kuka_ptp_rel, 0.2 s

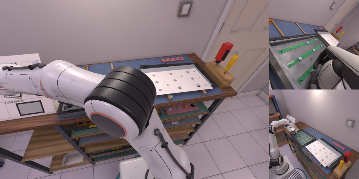R joints -56 21 86 -73 120 87, 450 344 41, 2 -4 -100, 36 -93 5, 2, tips 25 49 155, 26 81 157, 9 64 89, -14 60 80, -31 59 72. Torso joints 320. Base. Head -11 46. Camera 20 142 538, 68 -14 -72, -20 -98 0

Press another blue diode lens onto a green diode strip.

PTP_REL {A1 0.20, A2 0.25, A3 -0.47, A4 -0.02, A5 0.58, A6 -0.20}
GRIP(0.0)
